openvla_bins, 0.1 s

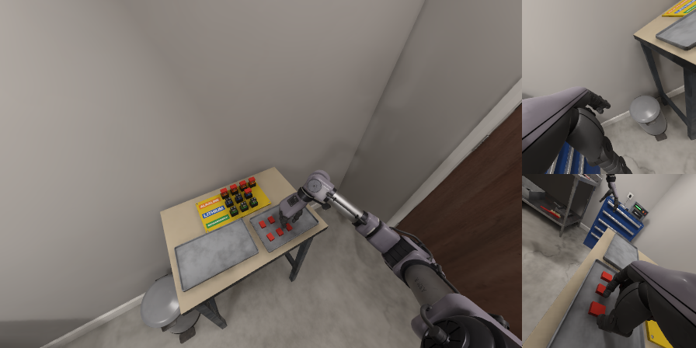R 117 201 759, -1 72 70, -92 26 -28, 17, tips 15 24 124, 22 68 126, 5 43 74, -11 40 66, -27 38 59. L -394 534 403, 0 71 70, 66 53 -53, 96, tips 15 12 123, 26 -105 124, 5 -106 125, -16 -106 122, -40 -102 103. Base. Head -41 45. Camera 722, 0 -71 -70

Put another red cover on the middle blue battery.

128 131 131 130 128 128 45 128 128 128 128 128 128 128 128 128 128 128 128 128 128 128 128 128 128 128 128 128 255 128 128 128 128 128 128 128 128 128 128 128 128 128 128 128 128 128 128 128 128
